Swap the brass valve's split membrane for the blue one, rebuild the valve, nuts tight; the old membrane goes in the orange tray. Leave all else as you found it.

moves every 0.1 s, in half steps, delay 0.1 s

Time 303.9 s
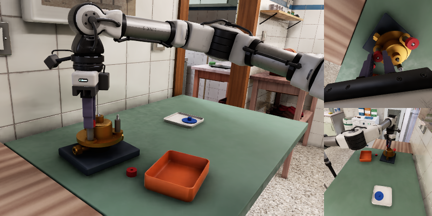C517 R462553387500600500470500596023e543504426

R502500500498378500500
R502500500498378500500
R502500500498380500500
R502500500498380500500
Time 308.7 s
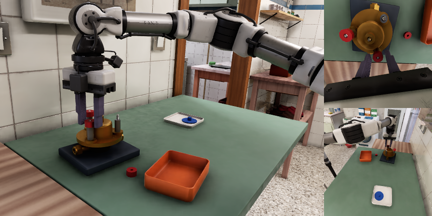C517 R462553387500600500586500448035e545495424

R500500500500542500500
R500500500500520500500
R500500502500508500500
hold
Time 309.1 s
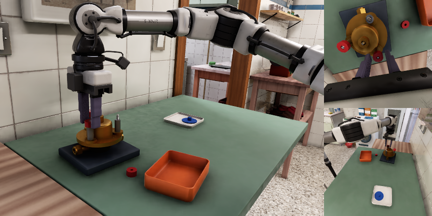C517 R462553387500600500574500432024e545494424

R500500500
hold
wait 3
R500500500500452500500
R500500500500406500500
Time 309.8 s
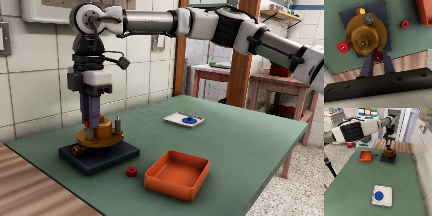C517 R462553387500600500580500440023e545495424

R500500500500382500500
R500500500500380502500
R500500498500380502500
R500500498500380502500
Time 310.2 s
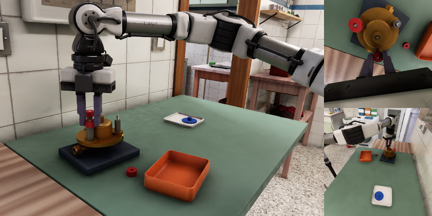C517 R462553388500600500598500518023e544498425

R500500498500380502500
R502500498500378502500
R502500498498378502500
R502500498498380500500
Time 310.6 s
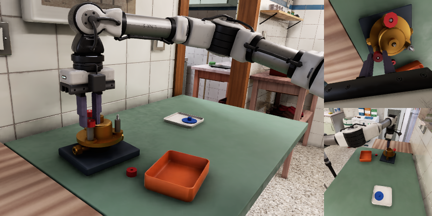C517 R462553387500600500553500585023e544501426

R502500498498380500500
R502500498498380500500
R502500500498380500500
R502500500498380500500
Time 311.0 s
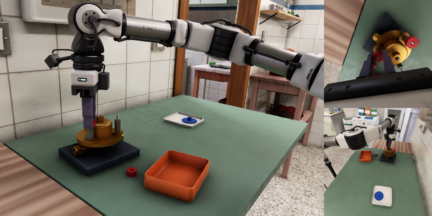C517 R462553387500600500473500596023e543504426

R502500500498378500500
R502500500498378500500
R502500500498380500500e500520504
R502500500498380500500
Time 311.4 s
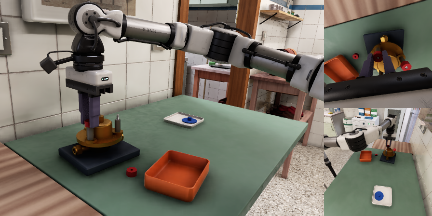C517 R462553387500600500410500545023e543507426

R502500500498380500500
R502500500500380500500
R500500500500380500500
R500500500500380500500
